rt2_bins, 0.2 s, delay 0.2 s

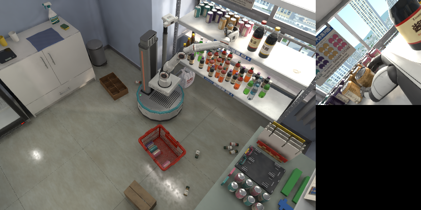R 502 457 1167, -63 76 -17, 77 64 0, 59, tips 21 26 176, 33 105 178, 9 106 178, -14 61 79, -31 60 72. Base. Camera 933 -1425 2333, -33 49 -81, 82 57 1

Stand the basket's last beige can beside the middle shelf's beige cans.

0 128 130 123 127 128 128 173 128 128 128 128 128 128 128 128 128 128 128 128 128 128 128 128 128 128
